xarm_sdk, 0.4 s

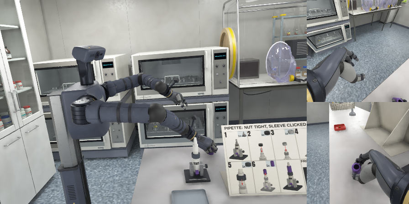R 708 -48 933, 41 40 -82, 71 -71 0, 25, tips 15 24 124, 24 64 125, 6 65 125, -10 40 65, -21 39 59. L 611 168 1142, 53 -22 -82, -38 -92 0, 32, tips 15 -14 125, 15 -79 126, 6 -44 74, -9 -41 66, -21 -39 59. Base. Camera 358 -1232 1554, 3 97 -25, 100 -6 -8
right.set_servo_cartesian([707.6, -47.8, 933.2, 179.9, -35.1, 44.9])
right.set_gripper_position(223)
right.move_thumb(15.2, 24.1, 123.8)
right.move_index(24.0, 63.6, 125.2)
right.move_middle(6.3, 65.1, 124.5)
right.move_ring(-10.0, 40.3, 64.9)
right.move_little(-21.2, 39.3, 58.6)
left.set_servo_cartesian([610.6, 168.4, 1142.5, -180.0, -35.1, -22.5])
left.set_gripper_position(285)
left.move_thumb(15.0, -14.2, 124.5)
left.move_index(15.3, -79.3, 125.9)
left.move_middle(6.4, -43.6, 74.0)
left.move_ring(-9.5, -40.6, 66.2)
left.move_little(-21.5, -39.4, 59.1)
base.move(0.0, 0.0, 0.0)

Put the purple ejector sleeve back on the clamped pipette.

right.set_servo_cartesian([704.8, -50.9, 959.1, 179.9, -35.1, 44.4])
right.set_gripper_position(81)
right.move_thumb(18.1, 52.3, 115.0)
right.move_index(22.0, 49.1, 120.4)
right.move_middle(5.6, 52.4, 119.8)
right.move_ring(-10.0, 40.2, 61.0)
right.move_little(-20.4, 39.3, 55.0)
left.set_gripper_position(287)
left.move_thumb(15.4, -14.2, 124.8)
left.move_index(15.4, -79.5, 125.9)
left.move_middle(6.4, -43.6, 74.1)
left.move_ring(-9.5, -40.6, 66.4)
left.move_little(-21.3, -39.7, 58.5)
